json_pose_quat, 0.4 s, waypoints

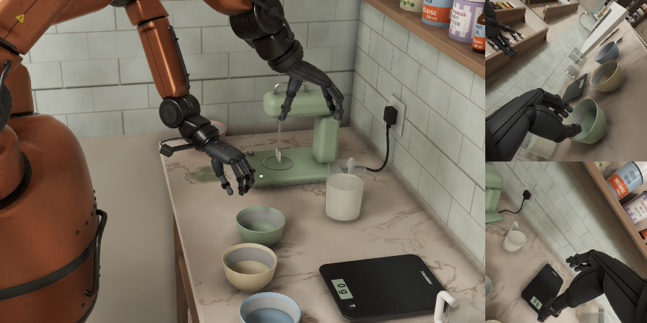R 594 -13 1218, 0 0 -100, 100 0 0, 81, tips 13 -10 103, 18 89 104, 3 90 105, -11 90 102. L 488 126 991, 24 -29 -93, -60 71 -38, 23, tips 13 -22 105, 18 -57 105, 3 -57 105, -10 -57 102. Camera 230 -1092 1698, 19 87 -46, 98 -21 1
{"right": {"position": [0.594, -0.013, 1.218], "rotation": [0.000, -0.707, -0.707, 0.000], "gripper": 0.081, "thumb": [0.013, -0.010, 0.103], "index": [0.018, 0.089, 0.104], "middle": [0.003, 0.090, 0.105], "ring": [-0.011, 0.090, 0.102]}, "left": {"position": [0.488, 0.126, 0.991], "rotation": [0.063, -0.338, 0.921, -0.181], "gripper": 0.023, "thumb": [0.013, -0.022, 0.105], "index": [0.018, -0.057, 0.105], "middle": [0.003, -0.057, 0.105], "ring": [-0.010, -0.057, 0.102]}}

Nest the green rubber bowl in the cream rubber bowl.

{"left": {"position": [0.490, 0.117, 0.947], "rotation": [0.067, -0.337, 0.922, -0.180], "gripper": 0.016, "thumb": [0.013, -0.028, 0.105], "index": [0.018, -0.052, 0.105], "middle": [0.003, -0.052, 0.105], "ring": [-0.010, -0.052, 0.102]}}
